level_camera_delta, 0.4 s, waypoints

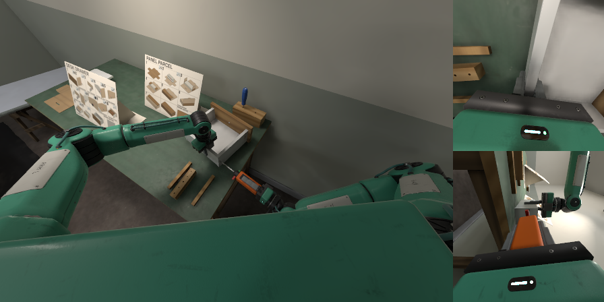R 79 614 262, -77 2 64, -13 -98 -13, 42. L -96 627 423, 2 100 3, 67 -4 74, 15. Base. Head -6 55. Camera 671, 0 83 56, 100 0 0

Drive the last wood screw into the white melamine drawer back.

R493498508500501501490 L506500495500499500485 B500500500
